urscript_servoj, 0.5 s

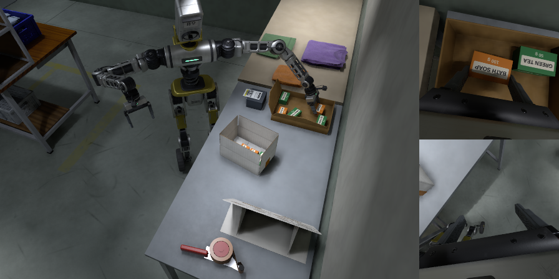R joints 68 78 -49 121 89 -90 21, 407 -320 307, 32 11 -94, 34 -94 0, 110. L joints 75 86 -129 55 120 -18 12, 285 772 39, 31 39 -87, 78 -62 0, 82. Torso joints 472. Base. Camera 1503 -120 1411, -63 9 -77, 19 98 -4
servoj([1.1781, 1.3688, -0.8524, 2.1084, 1.5481, -1.5728, 0.3624]) # right
rq_move(0) # right
servoj([1.3067, 1.5089, -2.2528, 0.9534, 2.0945, -0.3192, 0.2030]) # left
rq_move(66) # left
set_torso([0.472])
set_base([0.000, 0.000, 0.0000])

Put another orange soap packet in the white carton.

servoj([1.1805, 1.3693, -0.8541, 2.1082, 1.5490, -1.5728, 0.3622]) # right
servoj([1.4521, 1.7912, -1.7760, 1.3859, 1.3471, -0.8049, 0.6176]) # left
rq_move(89) # left
set_base([0.000, 0.000, -0.0001])
